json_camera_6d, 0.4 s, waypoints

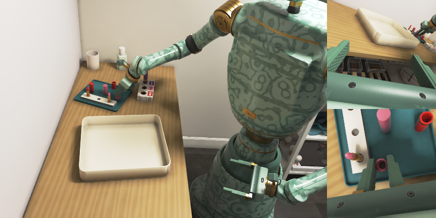R -223 -82 1515, -58 54 61, 30 -55 78, 21. L 232 233 1079, -94 -21 26, 33 -68 65, 110. Camera 904, 9 -80 -59
{"right": {"position": [-0.223, -0.082, 1.515], "rotation": [-0.756, -0.637, -0.151, 0.304, -0.545, 0.781], "gripper": 0.021}, "left": {"position": [0.232, 0.233, 1.079], "rotation": [-0.043, -0.700, -0.713, 0.331, -0.683, 0.651], "gripper": 0.110}}

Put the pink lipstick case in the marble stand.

{"right": {"position": [-0.102, -0.142, 1.550], "rotation": [-0.737, -0.667, -0.107, 0.370, -0.531, 0.763], "gripper": 0.019}, "left": {"position": [0.232, 0.233, 1.079], "rotation": [-0.043, -0.700, -0.713, 0.331, -0.683, 0.651], "gripper": 0.110}}
